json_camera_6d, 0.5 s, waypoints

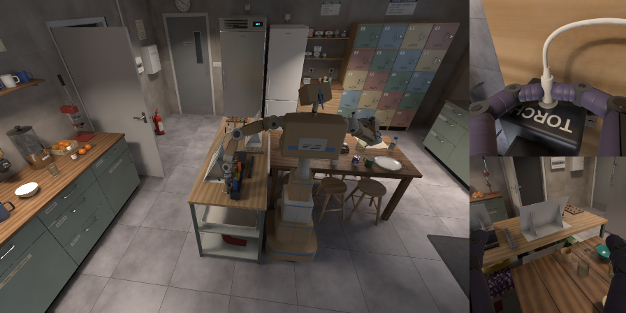R 943 -349 1996, -83 -25 50, 56 -38 74, 126, tips 0 -74 146, 0 74 147. L -47 309 1803, 6 97 22, 13 -22 97, 4, tips 0 11 128, 0 -10 129. Base. Camera 1324, -2 -82 -58
{"right": {"position": [0.943, -0.349, 1.996], "rotation": [-0.005, -0.892, -0.452, 0.562, -0.376, 0.736], "gripper": 0.126, "thumb": [0.000, -0.074, 0.146], "index": [0.000, 0.074, 0.147]}, "left": {"position": [-0.047, 0.309, 1.803], "rotation": [-0.990, 0.030, 0.136, 0.126, -0.222, 0.967], "gripper": 0.004, "thumb": [0.000, 0.011, 0.128], "index": [0.000, -0.010, 0.129]}, "base": [0.000, 0.000, 0.000]}

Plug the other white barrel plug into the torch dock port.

{"right": {"position": [0.943, -0.349, 1.996], "rotation": [-0.004, -0.892, -0.453, 0.562, -0.377, 0.736], "gripper": 0.126, "thumb": [0.000, -0.074, 0.146], "index": [0.000, 0.074, 0.147]}, "left": {"position": [-0.033, 0.311, 1.802], "rotation": [-0.990, 0.036, 0.136, 0.125, -0.222, 0.967], "gripper": 0.000, "thumb": [0.000, -0.004, 0.119], "index": [0.000, 0.013, 0.112]}, "base": [0.000, 0.000, 0.000]}
